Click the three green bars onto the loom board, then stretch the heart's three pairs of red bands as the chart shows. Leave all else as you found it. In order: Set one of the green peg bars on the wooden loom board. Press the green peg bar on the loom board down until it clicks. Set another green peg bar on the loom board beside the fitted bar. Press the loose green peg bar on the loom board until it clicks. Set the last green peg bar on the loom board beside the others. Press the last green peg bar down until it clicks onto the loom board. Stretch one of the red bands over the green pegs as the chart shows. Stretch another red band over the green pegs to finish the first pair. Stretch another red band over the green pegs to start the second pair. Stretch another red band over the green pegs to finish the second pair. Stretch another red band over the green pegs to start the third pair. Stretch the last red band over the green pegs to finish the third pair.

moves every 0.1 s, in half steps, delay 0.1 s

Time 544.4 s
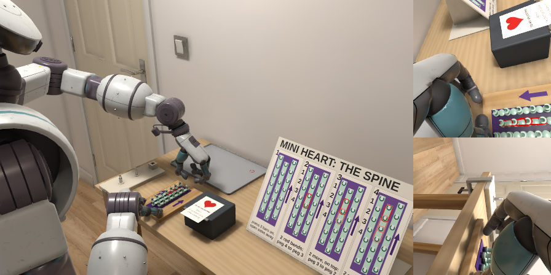C526 R443702539551562560428493569043t513515651i521603653m508555593e438707385 L480697570482598501408483536008t524463633i526422636m508446593e359609605

Ri504496500 L589504562497476490500t500505499i500502499e550510496
L589504562499478491500t501501498i502507497m500500497e553512495
L588502564499476491500t500504500i500503500m501500500e553512493
L587504562497476490500t500499501e556516490
L589502562497476490500t499496501m500500501e557512488
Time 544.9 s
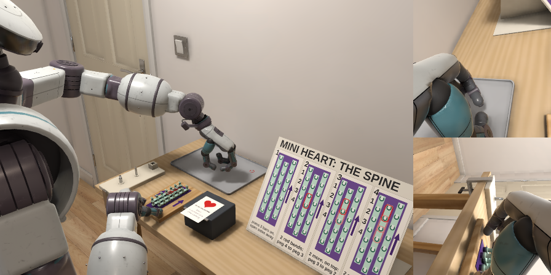C526 R443702539551562560428493569043t513515651i521603653m508555593e437707385 L504697585489599494402490515003t524461633i527428634m509446592e374611604

Ri505496501 L589502562499476491500t500496499i500503499e562512485
L589506562499476491500t501490496i502509496m500500497e563514484
L587512560499476491500t500498500i500499500m500499500e564516480
L579522555499476491500m500500501e558520478
L554538540500484494500i499495502e545526480
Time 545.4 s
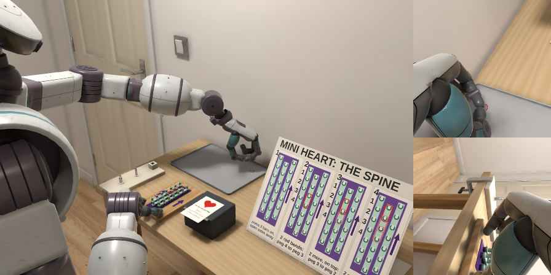C526 R443702538551562560428493569043t513515651i521603653m508555593e438707385 L528697601498599489400497494000t525454632i528430634m509446592e391615599

L526552522501494496500e529528483
L511540510
hold
hold
hold
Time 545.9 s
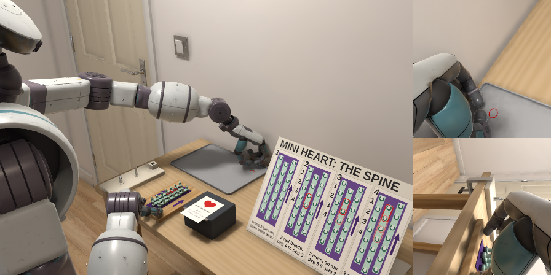C526 R443702538551562560428493569043t513515651i521603653m508555593e438707385 L534705605501599489401500489000t524456633i527427635m509446593e399620595

Ri506496501 L503512491501500496500
L507520481502500494500
L505522487
L503514499
L501514503
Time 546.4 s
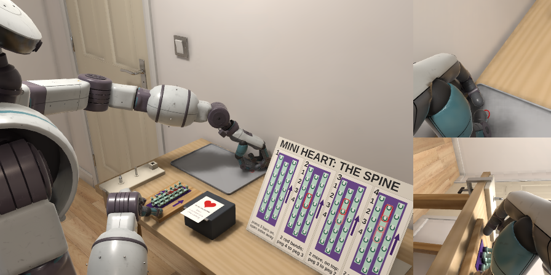C526 R443702538551562560428493569043t513515651i521603653m508555593e438707385 L535707602504599490401503489000t524456633i527427635m509446593e398622595

L501514503
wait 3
L501506503
Lt500501500
hold
hold
Lt500501501
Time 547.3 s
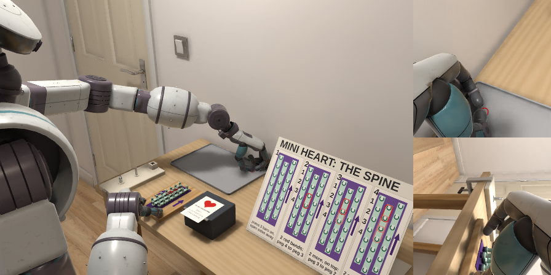C526 R443702538551562560428493569043t513515651i521603653m508555593e438707385 L535709602504599490401503489000t524456633i527427635m509446593e398623594

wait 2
L502506501
L502508501t500501501
hold
Ri505496500
hold
Lt500501502
Lt500498501i500503501
Lt500496500i500504500
L501508503t500496500i500505500
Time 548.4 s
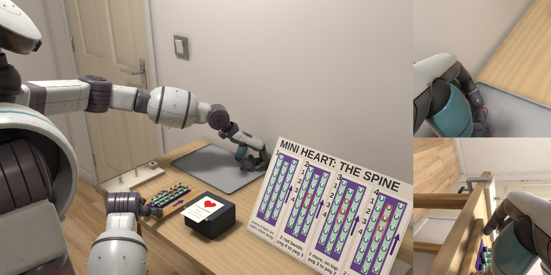C526 R443702539551562560428493569043t513515651i521603653m508555593e437707385 L535709602504599490401503489000t524455633i527429636m509446593e398623594

Lt500496500i500505500
Ri506495501 Lt500501500i500505500
Li501505499
Lt500501500i500502499
Lt501494498i501505497m500500498
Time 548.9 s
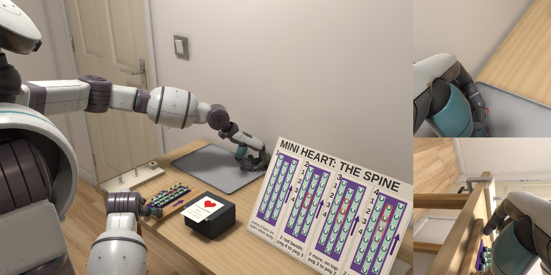C526 R443702539551562560428493569043t513515651i521603653m508555593e437707385 L535709602504599490401503489000t524455633i528436635m509446593e398623594

Lt502487494i502510493m500500496
Ri505495501 Lt503481491i503515491
Lt502482491i502514491m500500496
Lm500500496
Lt502482491m500500496
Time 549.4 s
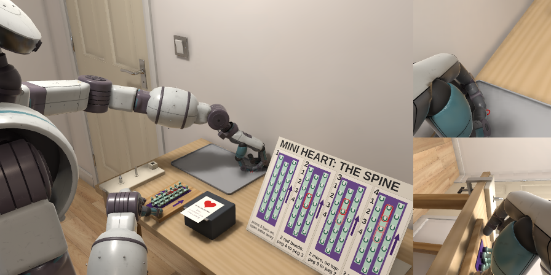C526 R443702539551562560428493569043t513515651i521603653m508555593e437707385 L534709602504599490401503489000t525452632i529439634m509446588e398623594

Lm500500496
Lm500500496
L503500503t502485493i502512493m500500496
L504494501t501489495i501508495m500500496
L504484501t501491496i501507496m500499497
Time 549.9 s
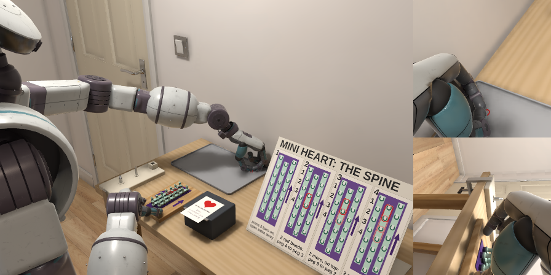C526 R443702539551562560428493569043t513515651i521603653m508555593e438707385 L534708602504599490401503489000t524452633i529438635m509446581e398623595

L503476503t501492497i501506497
L501476504t500494497i499505497m500499499
Lt500494498i500504498
L501500503t500495498
Li501503498m500500501
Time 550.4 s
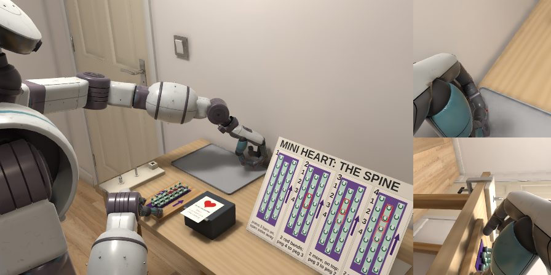C526 R443702539551562560428493569043t513515651i521603653m508555593e438707385 L534703602504599490401503489000t524452634i528437635m509445579e397620596

Lt501496498m500500502
hold
Lm500500502
Lm500501502
L501502503i500503498m500501502
L484486492500492500500m500500502
L460464480500484500500m500500502
